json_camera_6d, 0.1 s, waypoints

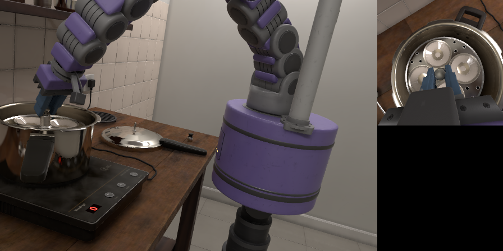R -346 -42 776, -58 63 52, 59 -12 80, 22. Base. Camera 450, 17 -95 -26
{"arm": {"position": [-0.346, -0.042, 0.776], "rotation": [-0.560, -0.772, 0.301, 0.588, -0.115, 0.801], "gripper": 0.022}, "base": [0.000, 0.000, 0.000]}

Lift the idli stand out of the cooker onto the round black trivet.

{"arm": {"position": [-0.340, -0.070, 0.768], "rotation": [-0.566, -0.768, 0.301, 0.581, -0.112, 0.806], "gripper": 0.000}, "base": [0.000, -0.001, 0.000]}
